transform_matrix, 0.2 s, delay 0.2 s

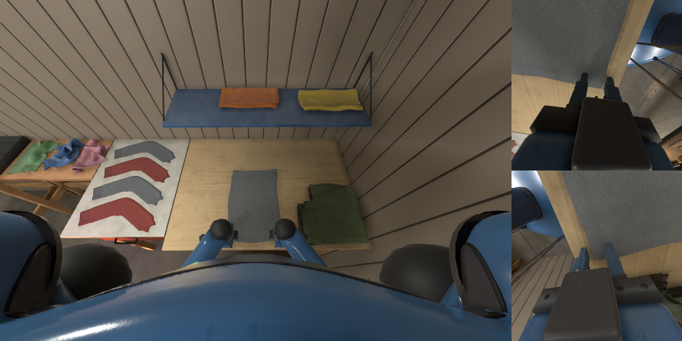R 256 -102 24, 7 0 -100, 100 0 7, 33. L 253 120 23, 6 0 -100, -100 0 -6, 33. Base. Head 0 58. Camera 100 0 858, 53 0 -85, 0 -100 0
right matrix: -0.001 0.998 0.070 0.256 1.000 0.001 -0.004 -0.102 -0.004 0.070 -0.998 0.024; gripper: 0.033
left matrix: 0.001 -0.998 0.062 0.253 -1.000 -0.001 0.001 0.120 -0.001 -0.062 -0.998 0.023; gripper: 0.033
base: 0.000 0.000 0.000
head: 0.000 1.012

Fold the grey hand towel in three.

right matrix: -0.001 0.998 0.070 0.255 1.000 0.001 0.004 -0.102 0.004 0.070 -0.998 0.019
left matrix: 0.001 -0.998 0.064 0.253 -1.000 -0.001 0.001 0.120 -0.001 -0.064 -0.998 0.019
